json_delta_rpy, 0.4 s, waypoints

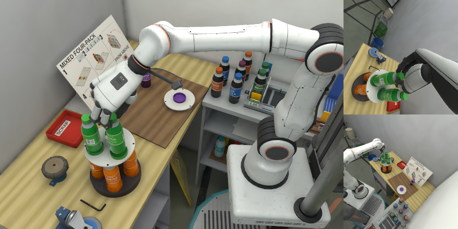R 579 19 381, 26 -20 -94, 68 73 3, 21, tips 21 46 176, 34 89 177, 9 88 178, -14 61 80, -31 59 72. Camera 360 670 1125, 4 -67 -74, -100 -6 0

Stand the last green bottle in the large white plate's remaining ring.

{"arm": {"position": {"x": 0.0, "y": 0.0, "z": -16.0}, "grip": 0.05, "thumb": {"thumb_x": 0.7, "thumb_y": 23.0, "thumb_z": -7.9}, "index": {"index_x": -1.6, "index_y": -11.1, "index_z": -3.6}, "middle": {"middle_x": -0.9, "middle_y": -11.3, "middle_z": -4.8}, "ring": {"ring_x": -0.2, "ring_y": 0.4, "ring_z": -0.3}, "little": {"little_x": 0.6, "little_y": 0.0, "little_z": 0.0}}}
